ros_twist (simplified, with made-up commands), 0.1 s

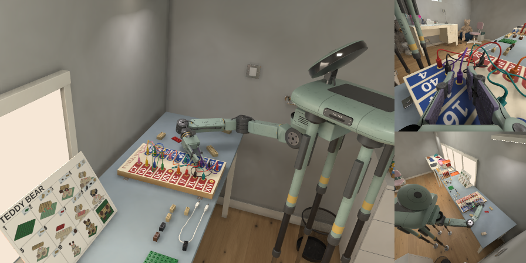R 528 388 842, -93 20 -32, 21 98 1, 26. Base. Camera -531 1322 1749, 67 -57 -47, -62 -78 7

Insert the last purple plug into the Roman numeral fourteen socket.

twist: {linear: {x: 0.086, y: -0.025, z: 0.052}, angular: {x: -0.19, y: -0.34, z: -0.18}}
gripper: {position: 0.026}
cmd_vel: {linear: {x: 0.000, y: 0.000}, angular: {z: 0.00}}
